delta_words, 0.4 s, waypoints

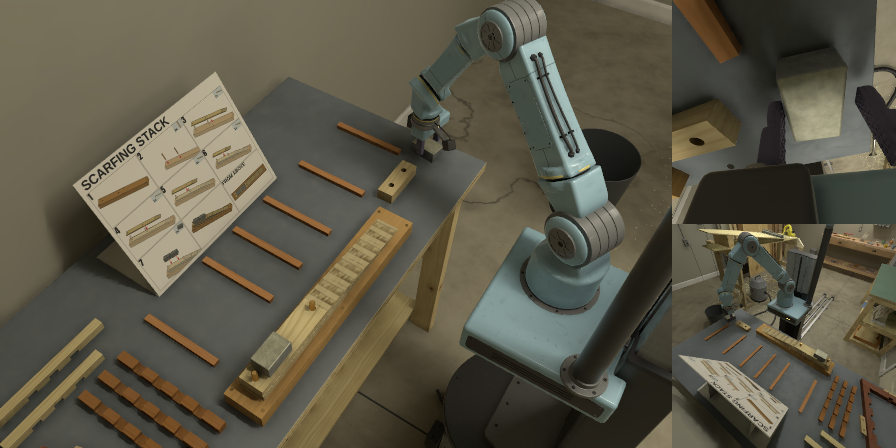R 218 1136 1185, 1 100 1, 69 -1 73, 57. Base. Camera 1167, 0 77 64, 100 0 0

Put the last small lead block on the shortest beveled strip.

R down 12 tipaway 0
